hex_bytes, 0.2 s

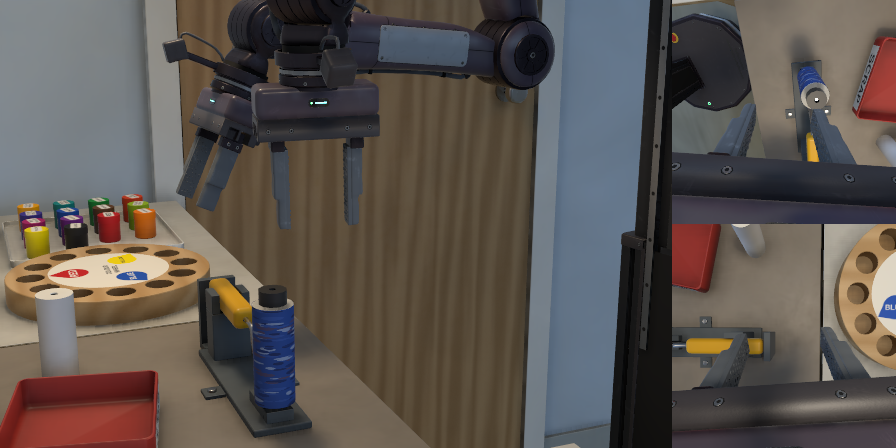R -165 245 1128, -38 91 -19, -44 0 90, 69. L -19 214 892, 1 100 2, -98 2 -18, 53. Base. Camera 428, 0 24 97, 100 1 0

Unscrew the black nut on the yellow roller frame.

8008008008008008005F77A88C17EE7FF830D008B9800800800
